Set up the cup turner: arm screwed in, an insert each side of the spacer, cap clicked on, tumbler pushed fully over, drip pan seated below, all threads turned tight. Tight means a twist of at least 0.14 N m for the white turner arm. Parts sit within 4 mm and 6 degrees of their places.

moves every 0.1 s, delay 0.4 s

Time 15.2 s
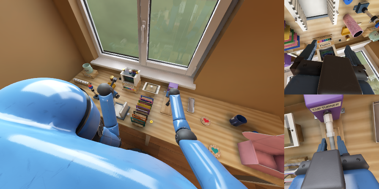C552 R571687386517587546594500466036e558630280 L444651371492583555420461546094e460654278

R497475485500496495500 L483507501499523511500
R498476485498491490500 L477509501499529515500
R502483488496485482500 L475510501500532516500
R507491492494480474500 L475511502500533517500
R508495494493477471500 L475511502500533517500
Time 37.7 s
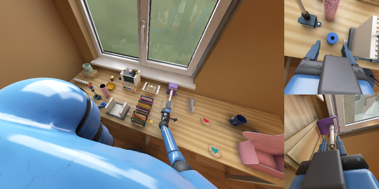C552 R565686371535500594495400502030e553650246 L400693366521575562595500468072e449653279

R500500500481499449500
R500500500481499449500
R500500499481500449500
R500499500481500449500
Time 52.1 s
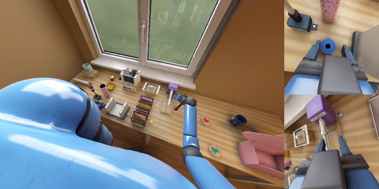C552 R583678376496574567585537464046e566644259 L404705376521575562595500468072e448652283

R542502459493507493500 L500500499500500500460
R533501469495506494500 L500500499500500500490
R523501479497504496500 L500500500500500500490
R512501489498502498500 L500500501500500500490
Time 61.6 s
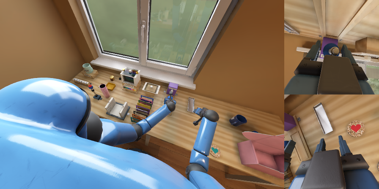C552 R619680342524582551582512444046e569650243 L570691381526566571406500534071e491646292

R450475497504483499500 L457476505491477481500
R444472497505480499500 L451479511490472478500
R443471497506479499500 L450481512491471477500
R444470496506479499500 L449483512491470477500
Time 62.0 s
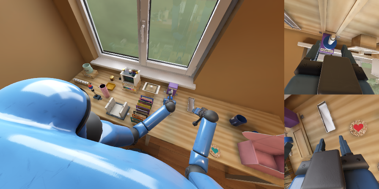C552 R613677342520582554585513449049e567651241 L564681374525566570405505530071e484650286

R443470495506479499500 L448484511492470477500
R443470494506479499500 L448485511493470478500
R443470494507478499500 L447486512494469478500
R443470494507478498500 L446486512496469478500
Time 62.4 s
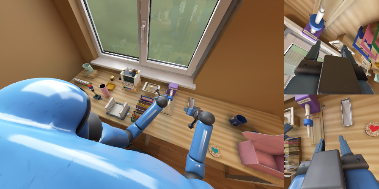C552 R593667340507578562595514472049e562653234 L547672377521569570406534495071e476652284

R443470494508478498500 L446488511497469478500
R443469493508478498500 L446488510497469478500
R443469492509479497500 L446488511498470478500
R444470492509479497500 L446488511499470478500
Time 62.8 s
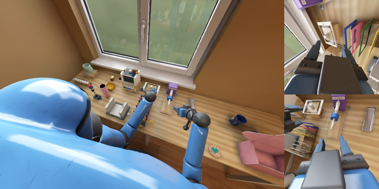C552 R565652337485571569599512509049e559653231 L521665383513571569442562447071e470653282

R448472492509480497500 L447488510500469478500
R460478494507485498500 L447488510501469478500
R474485495505490499500 L446488510502469478500
R487492497503494500500 L446487510503469478500
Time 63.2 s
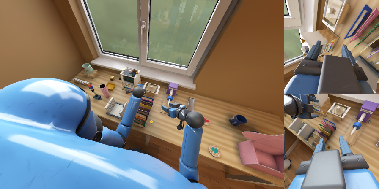C552 R540639334465563569591505542049e557653232 L496659388504571570495570429071e466653281

R496497500501498500500 L446486510503470478500
L446486509504470478500
L445488508504469478500
L445487508505470478500
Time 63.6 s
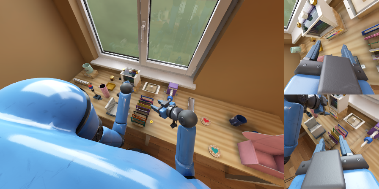C552 R523630331453558566580496560049e555652236 L476655391497571571545564438071e464653282

L448488508505472480500
L459490506504477484500
L472493504503484489500
L486496501502492495500
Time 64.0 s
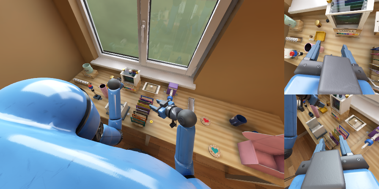C552 R521628331451557566578495563049e554652237 L448648396487569571589540478071e460652288

L497499500501497499500
hold
hold
hold
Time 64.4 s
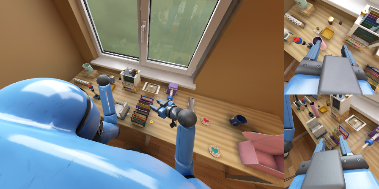C552 R521628331451557566578495563049e555652237 L431644398481569570598517510071e456650295

B500498501
B500495502
L500499499 B499491503
B498487504
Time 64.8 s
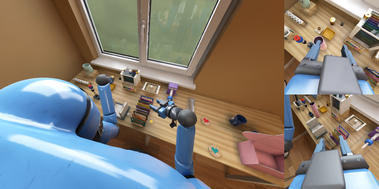C552 R521628331451557566578495563049e554652237 L429644399479569569598514515071e455650295

B498483505
B498479506
B498475507
B498472508
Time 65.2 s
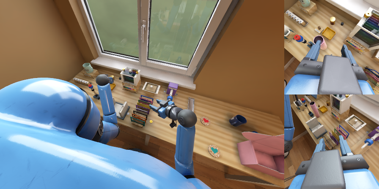C552 R521628331451557566578495563049e555652236 L429644399479569569598514515071e456650295

R501500499 B498469509
B497466510
B497463512
B497460513
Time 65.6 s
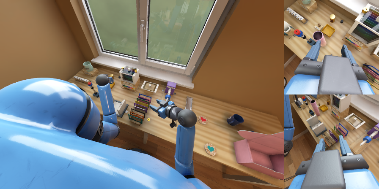C552 R521628331451557566578495563049e555652237 L429644399479569569598514515071e456650295

B496457513
B496454514
B496451515
B496449515
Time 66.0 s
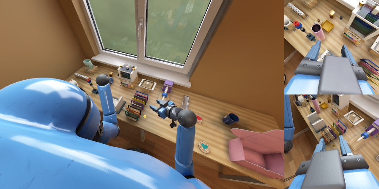C552 R521628331451557566578495563049e555652236 L429644399479569569598515515071e456650295

B495447516
B495444517
B496442518
B496441518
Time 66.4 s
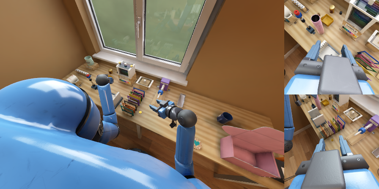C552 R521628331451557566578495563049e555652237 L429644399479569569598514515071e456650295

B495439518
B495438519
B495436520
B495436520
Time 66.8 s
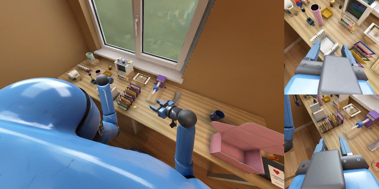C552 R521628331451557566578495563049e555652237 L429644399479569569598514515071e456650295

B495435519
B495435519
B495434520
B495434521
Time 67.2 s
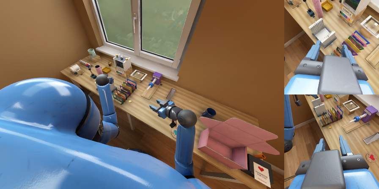C552 R521628331451557566578495563049e555652237 L429644399479569569598515515071e456650295

B495434520
B495435520
B495435520
B495436520
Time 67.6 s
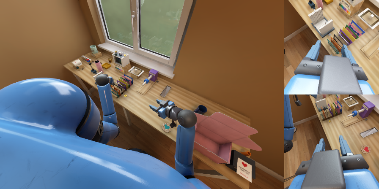C552 R521628331451557566578495563049e554652237 L428644399479569570598515515071e456650295

B495437519
B495438518
B495439518
B495441518
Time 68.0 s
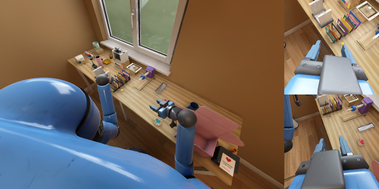C552 R521628331451557566578495563049e554652237 L428644399479569570598515515071e456650295

B495443518
B496445517
B496447516
B496450515
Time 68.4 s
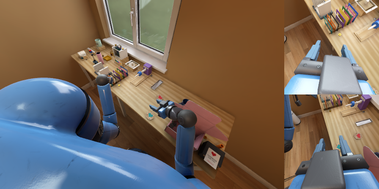C552 R521628331451557566578495563049e554652237 L428644399479569570598515515071e455650295

B496453514
B496455514
B496457513
B497460512
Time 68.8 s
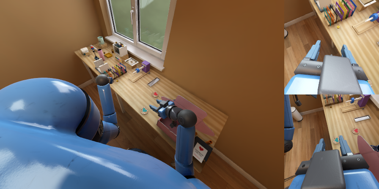C552 R521628331451557566578495563049e554652237 L428644399479569570598515515071e456650295

B497464511
B497467510
B497471509
B498474508
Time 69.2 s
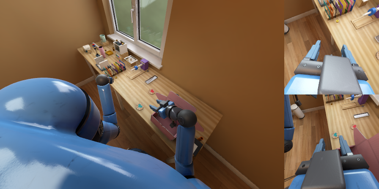C552 R521628331451557566578495563049e554652237 L428644399479569570598515515071e455650295

B498478507
B498481506
B499485505
B499488503
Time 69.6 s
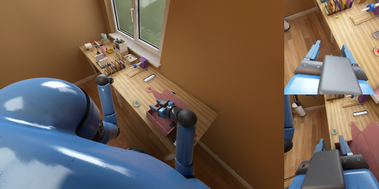C552 R521628331450557566578495563049e554652237 L428644399479569570598515515071e455650295

B499492502
hold
B500499501
hold
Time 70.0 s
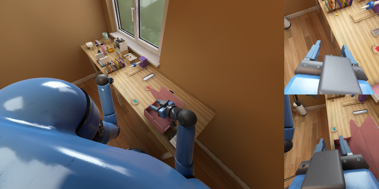C552 R521628331450557566578495563049e554652237 L428643399479569570598515515071e455650295

B500498500
B500497501
B500496501
B499495501
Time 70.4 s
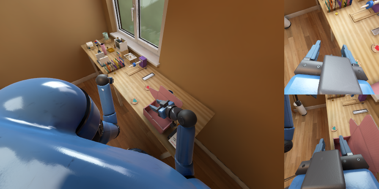C552 R521628331450557566578495563049e554652237 L428644399479569570598515515071e455650295

B499494501
B499494502
B500493503
B500492503
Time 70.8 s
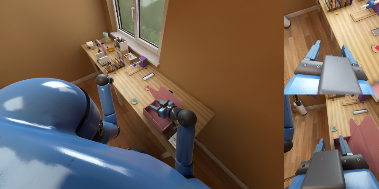C552 R521628331451557566578495563049e555652236 L429644399479569569598515515071e456650295

B499492502
B499492502
B499491503
B499490503
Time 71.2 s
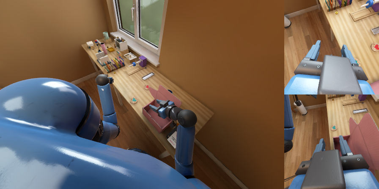C552 R521628331451557566578495563049e555652237 L429644399479569569598515515071e456650295

B499490503
B499490503
B499490503
B499490503
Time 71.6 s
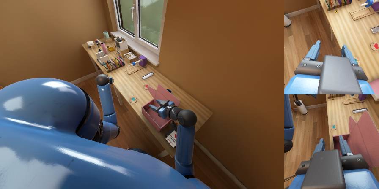C552 R521628331451557566578495563049e554652237 L428644399479569569598515515071e456650295

B499489503
B499489503
B499490503
B499490503
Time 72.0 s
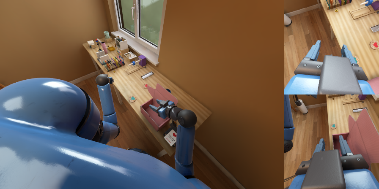C552 R521628331451557566578495563049e554652237 L428644399479569569598515515071e455650295

B499490503
B499491503
B500491503
B500491503
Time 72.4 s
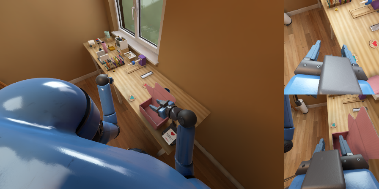C552 R521628331451557566578495563049e554652237 L428644399479569570598515515071e455650295

B499492503
B499493502
B499494502
B499494502
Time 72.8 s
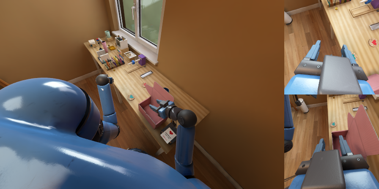C552 R521628331451557566578495563049e555652237 L429644399479569570598515515071e456650295

B499495502
B500496501
B500497501
B500497500
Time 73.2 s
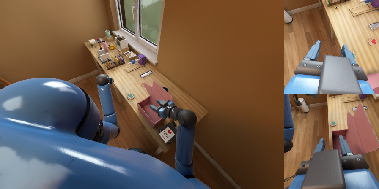C552 R521628331451557566578495563049e554652237 L428644399479569570598515515071e455650295

hold
hold
hold
hold
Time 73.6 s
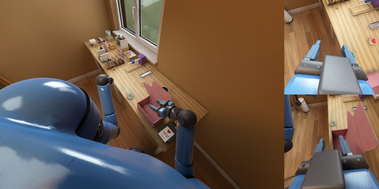C552 R521628331451557566578495563049e554652237 L428644399479569570598515515071e455650295

hold
hold
hold
hold
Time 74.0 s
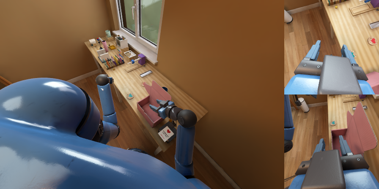C552 R521628331451557566578495563049e554652237 L428644399479569569598515515071e455650295

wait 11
B499498500
B496493502
B492484505
B488475507
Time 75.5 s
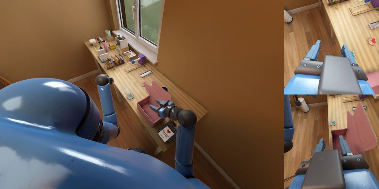C552 R521628331451557566578495563049e554652237 L428644399479569569598515515071e456650295

B484467509
B480461511
B478457512
B477455512
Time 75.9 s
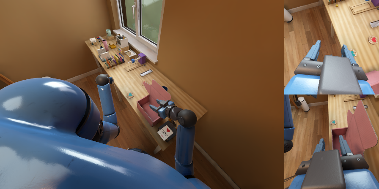C553 R521629330451557565578495563049e555652235 L429644398479569569598514515071e456650294

B478454513
B478455513
B480458512
B482464510
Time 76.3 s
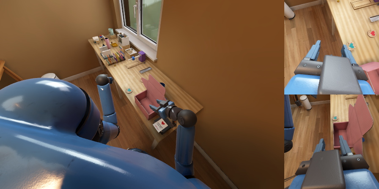C552 R521628331451557566578495563049e554652237 L428644399479569569598515515071e455650295

B485470509
B488477507
B492485504
B497494502
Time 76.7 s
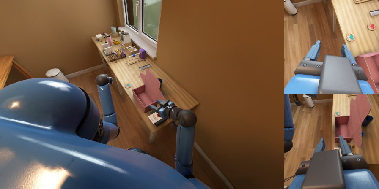C552 R521628331451557566578495563049e554652237 L428643399479569570598515515071e455650295

B502496502
B507490505
B511481509
B515473513
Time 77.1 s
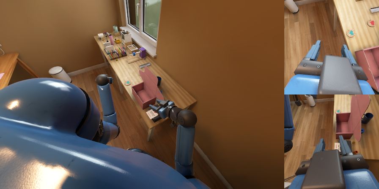C552 R521628331450557566578495563049e554652238 L428643399479569570598515515071e455650296

B519466516
B523459519
B527454522
B530450524
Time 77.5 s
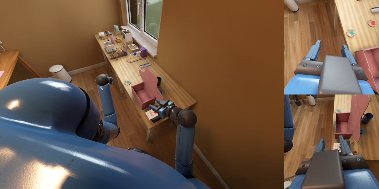C552 R522628331451557566578495563049e555652236 L429644398479569569598514515071e456650294

B532448526
B534445528
B535443529
B535442529
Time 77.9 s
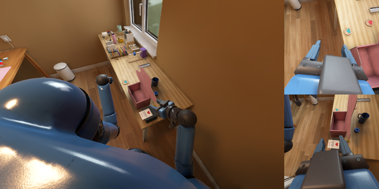C552 R521628331451557566578495563049e552652237 L429644399479569570598514515071e453650296

B535442528
B534444527
B532448526
B529452524
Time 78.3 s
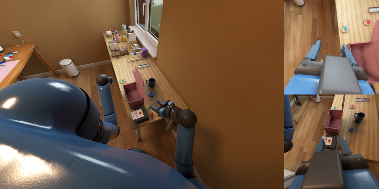C552 R521628331451557566578495563049e551652236 L429644399479569570598515515071e453650296

B526456522
B523461519
B519467516
B515474512
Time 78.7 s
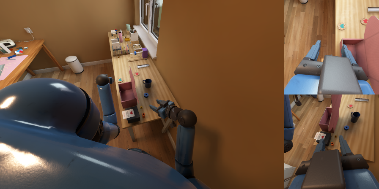C552 R521628331450557566578495563049e550652236 L428643399479569570598515515071e452650295

B510482509
B506490505
hold
hold
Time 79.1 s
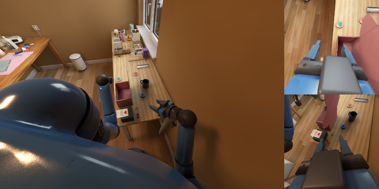C552 R521628331450557566578495563049e554652237 L428644399479569570598515515071e455650295

hold
hold
hold
R496511504499495496500 B500500500
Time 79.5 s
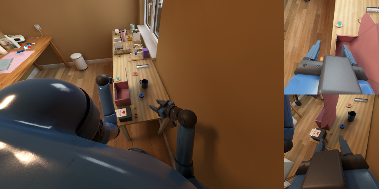C552 R521628331450557566578495563049e554652237 L428644399479569569598515515071e455650295

R489525508498489492500
R480538512496482488500
R475549515495476485500
R475554517494474485500
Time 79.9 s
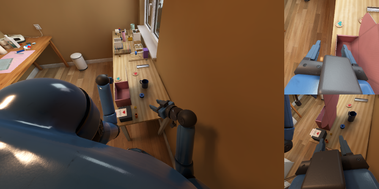C552 R521629331450557565577495563049e554652237 L428644399479569569598515515071e455650295

R476556516493473485500
R476556515492472486500
R476555514491473487500
R478550512492475489500
